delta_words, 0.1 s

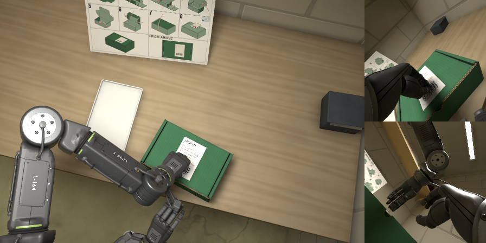R -19 1092 120, 62 25 75, 5 -96 29, 24, tips 13 21 104, 17 57 106, 4 57 105, -11 58 102, -23 60 92. L 1 1119 225, 6 100 7, -62 9 -78, 0, tips 11 -38 103, 17 -43 106, 3 -41 105, -11 -42 102, -23 -44 92. Base. Camera 2043, 0 95 32, 100 0 0

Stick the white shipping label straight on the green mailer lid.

R down 1 away 1 tipaway 0 open 1t500500500i500499500m500500500r500500500l500500500 L left 1 down 13 near 2 tipaway 0t503489495i499510496m501504498r500500500l500500500 B500500500
